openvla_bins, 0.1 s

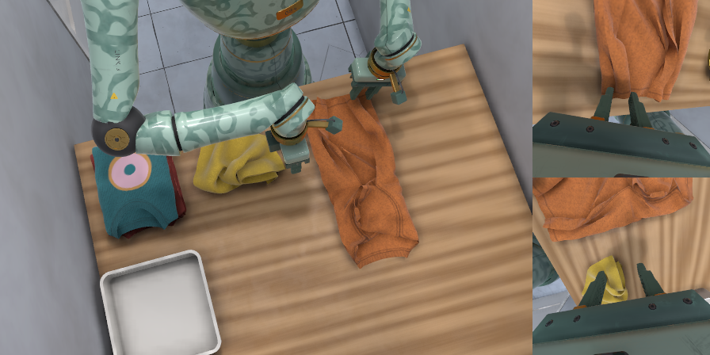R 52 -47 1188, 7 35 94, 26 90 -35, 55. L 223 -196 1337, -19 35 92, -97 4 -22, 28. Base. Camera 1302, -1 -25 -97

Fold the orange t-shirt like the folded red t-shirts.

132 120 136 128 128 128 117 128 127 126 126 135 141 72 128 128 128
